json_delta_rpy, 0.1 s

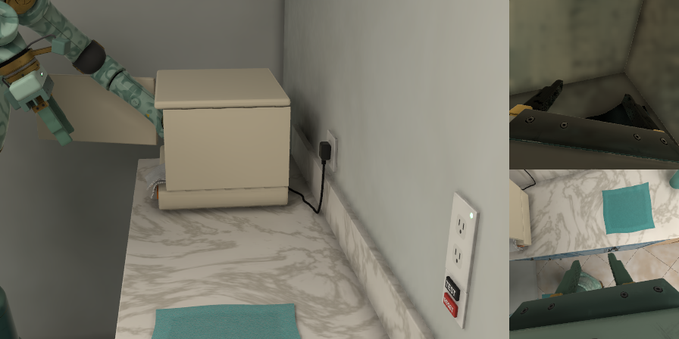R 467 -30 1204, 35 31 -88, 66 -75 0, 50. L 447 617 965, 83 39 -41, 30 -92 -26, 110. Camera 1313 -839 1549, -47 82 -34, 87 50 1

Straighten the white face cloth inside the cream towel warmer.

{"left": {"position": {"x": -0.1, "y": -0.2, "z": -0.5}}}
